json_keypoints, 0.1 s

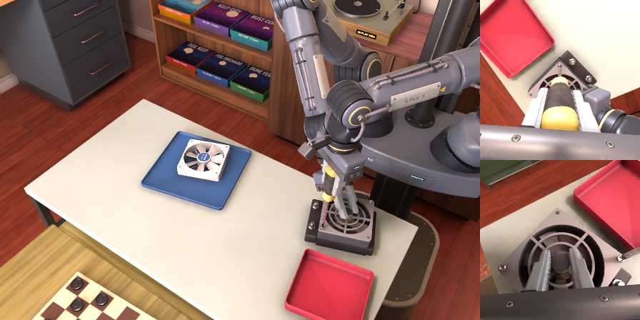R 440 -57 83, 31 56 -77, 87 -49 0, 24. L 507 -96 228, 0 0 -100, -57 -82 0, 31. Base. Camera 1164 60 963, -60 -36 -72, -51 86 0
{"right": {"points": [402.2, -123.6, 175.4, 420.6, -45.9, 83.3, 458.8, -67.2, 83.3]}, "left": {"points": [507.6, -96.0, 348.4, 492.6, -116.6, 228.5, 521.5, -75.0, 228.4]}, "base": [0.0, 0.0, 0.000]}

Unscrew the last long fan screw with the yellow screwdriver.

{"right": {"points": [402.4, -123.8, 175.4, 426.9, -49.5, 83.2, 453.0, -64.1, 83.2]}, "left": {"points": [508.9, -96.2, 348.6, 492.2, -104.2, 228.7, 524.4, -87.6, 228.6]}, "base": [0.0, 0.2, 0.000]}
